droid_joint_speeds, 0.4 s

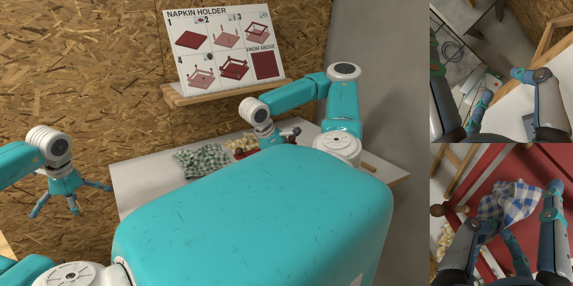R joints 94 82 -80 142 102 -111 2, 280 -367 130, -10 -51 -85, 22 83 -52, 0, tips 0 -9 121, 81 0 120, 0 3 121, -60 0 123. L joints 84 63 -67 107 -90 88 57, 484 230 115, 16 -2 -99, 98 -10 16, 39, tips 0 26 123, 96 0 108, 0 -26 123, -96 0 109. Torso joints 377. Base. Camera -207 231 603, 72 -50 -49, -59 -81 -4

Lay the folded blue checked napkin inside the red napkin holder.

[0.13, -0.15, -0.14, -0.04, 0.04, 0.14, 0.12, 1.00, 0.000, 0.000, 0.000, 0.000, 0.000, 0.000, 0.000, 0.000, 0.000, 0.000, 0.000, 0.000, 0.00, 0.00, 0.00, 0.00, 0.00, 0.00, 0.00, 0.69, 0.000, 0.000, 0.000, 0.000, 0.000, 0.000, 0.000, 0.000, 0.000, 0.000, 0.000, 0.000, -0.002, 0.000, 0.000, 0.000]
